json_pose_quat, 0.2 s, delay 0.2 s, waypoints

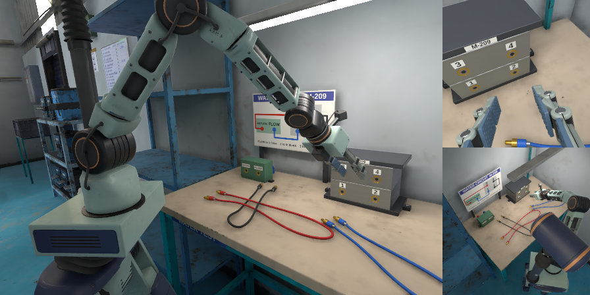R 669 193 168, 60 39 -70, 63 -77 12, 49. Camera 382 -559 426, -12 97 -22, 99 11 -6
{"arm": {"position": [0.669, 0.193, 0.168], "rotation": [0.079, -0.860, -0.333, -0.378], "gripper": 0.049}}

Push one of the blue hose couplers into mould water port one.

{"arm": {"position": [0.665, 0.209, 0.151], "rotation": [0.150, -0.806, -0.453, -0.351], "gripper": 0.046}}
